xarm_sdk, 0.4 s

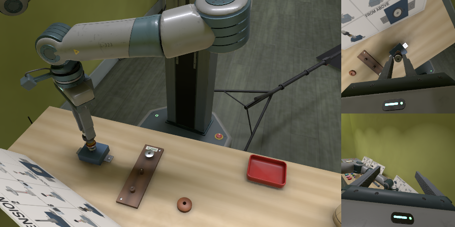R 520 -172 1388, 69 72 -7, 72 -69 0, 128. L 627 15 911, 0 1 -100, -40 -92 -1, 33. Camera 989 467 1463, -64 -34 -69, -45 89 -2
right.set_servo_cartesian([520.0, -172.0, 1388.3, -176.2, -85.9, 42.3])
right.set_gripper_position(850)
left.set_servo_cartesian([627.4, 15.4, 910.7, -179.6, 0.1, -23.4])
left.set_gripper_position(217)

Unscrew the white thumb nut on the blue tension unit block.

right.set_servo_cartesian([520.0, -172.2, 1388.4, -177.0, -85.9, 43.1])
left.set_servo_cartesian([627.4, 15.7, 910.5, -180.0, 0.1, -52.4])
